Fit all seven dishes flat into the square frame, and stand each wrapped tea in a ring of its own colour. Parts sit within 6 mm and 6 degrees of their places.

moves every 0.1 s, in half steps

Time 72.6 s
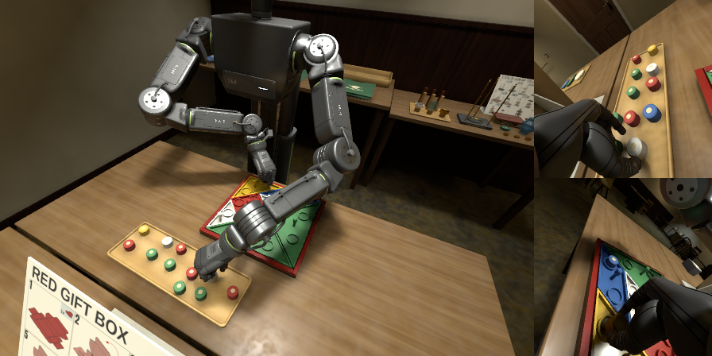C539 R508637412500600500556500417013t513521605i513554606m506538552r491536547l482534543e420579426 L475638327500600500598500520022t513484604i512437605m505463562r491466555l482467550e551587381

R499502502
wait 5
L499496502
hold
hold
hold
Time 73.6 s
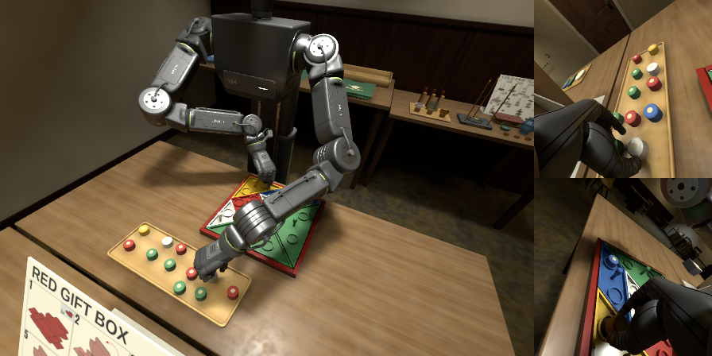C539 R508637412500600501556501417013t513521605i513554606m506538552r491536547l482534543e420579426 L475638326500600500598500521022t513484604i512437605m505463562r491466555l482467550e551587380

L498504504
R501500503 L496510503
R503502504 L496518503
R503504504t500513496r500501500l500501499 L498524504t500498500i501503500
R503508504 L501522503t500496500i501505500
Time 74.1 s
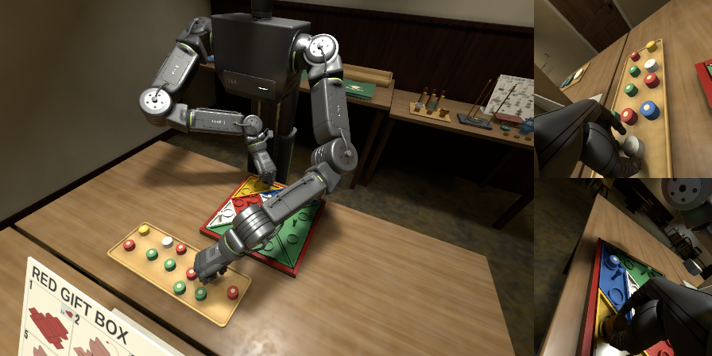C539 R509637412500600501556500417013t512521604i512555606m506538552r491536547l482535543e421580426 L475641326500600500598500521020t513484604i513438605m505463562r491466555l482467550e550588381

R501510503 L501518503i500505500
R499510502 Lt500496500i500505500
R499508502t501510498i502491497 L498504504t500497500i500505500
R499506502t500503499i500497499 Lt500497500i500505500
Rt500499500i500501500 L500494504t500499500i500502499
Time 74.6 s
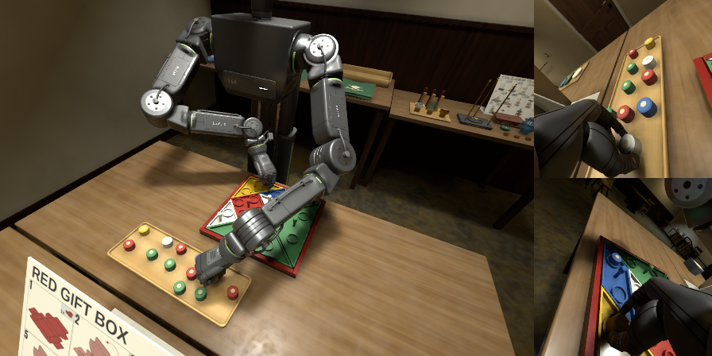C539 R509640412500600501556501417014t512520604i512555605m506538552r491536547l481535542e421581427 L475643326500600500598500521014t513480604i513444606m505463562r491466555l482467550e549588381

Rt500499500i500501500 L508474515t500494499i501506498m500500499r500500499l500500499
R498496504t500498500i500501500 L520452532500502500500t501489497i502510497m500500497r500500497l501500498
R495478502t500498500i500502500e495482491 L540434559500504500500t501488497i501510497
R488458497t500495500i500507500m500500502r500499501l500500501 L559428586500506500500t501488497i501511497m500500497r500500498l501500498
R467452482500502500500t501496500m500499505r500500503l501497502 L575444609502506501500m500500497r500500498l500500498
